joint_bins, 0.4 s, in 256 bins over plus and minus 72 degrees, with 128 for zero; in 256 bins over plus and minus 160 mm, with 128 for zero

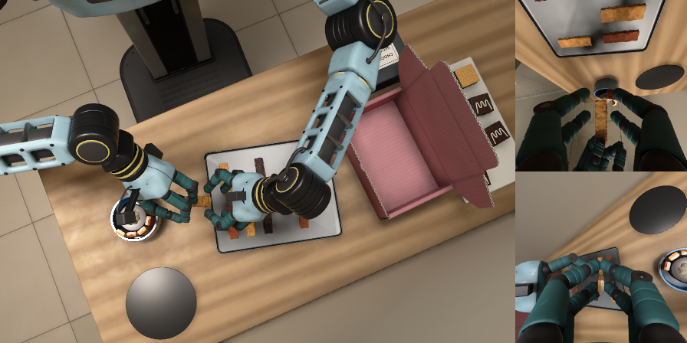R joints 83 52 -87 130 -128 67 22, 480 -81 197, 57 28 -77, -29 -81 -51, 0, tips 19 -8 130, 19 6 130, -19 11 132, -19 -11 132. L joints 61 21 -59 79 -87 83 29, 487 -22 148, -22 -59 -78, 94 -33 -1, 30, tips 19 23 131, 19 -23 131, -19 -23 131, -19 22 130. Torso joints 751. Base. Camera 572 14 1060, -12 6 -99, 36 93 1

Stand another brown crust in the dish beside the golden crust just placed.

133 132 126 129 136 133 111 0 128 128 128 128 128 128 128 128 128 128 128 128 131 128 122 130 116 126 104 64 128 126 128 128 130 128 128 129 128 128 126 128 131 128 128 128
